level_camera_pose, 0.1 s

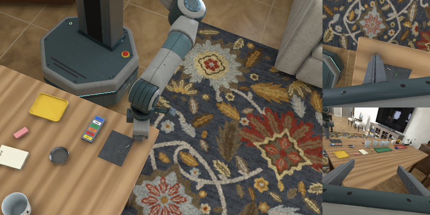R -659 844 835, 37 26 -89, -90 -13 -41, 128. L 32 1058 522, 0 100 0, -2 0 -100, 1. Camera 1070, 9 85 52, 100 -10 0
R335711459537526411410487459128 L508764380500600500498500400001

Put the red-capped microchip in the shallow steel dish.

L508765380500600500499500400000
